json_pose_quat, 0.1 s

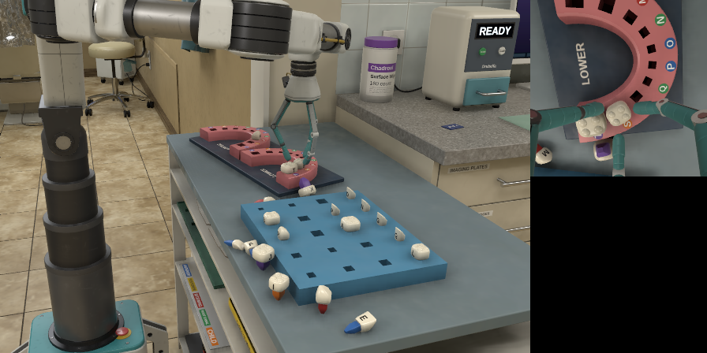R 547 -139 71, 0 0 -100, 93 -37 0, 41, tips 0 -27 199, 24 13 199, -23 14 199. Base. Camera 66 -1328 527, 29 88 -37, 95 -31 2
{"arm": {"position": [0.547, -0.139, 0.071], "rotation": [0.001, 0.827, 0.562, 0.000], "gripper": 0.041, "thumb": [0.000, -0.027, 0.199], "index": [0.024, 0.013, 0.199], "middle": [-0.023, 0.014, 0.199]}, "base": [0.000, 0.000, 0.000]}

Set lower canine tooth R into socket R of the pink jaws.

{"arm": {"position": [0.527, -0.181, 0.087], "rotation": [0.001, 0.902, 0.431, -0.001], "gripper": 0.037, "thumb": [0.000, -0.024, 0.199], "index": [0.021, 0.012, 0.199], "middle": [-0.020, 0.012, 0.199]}}
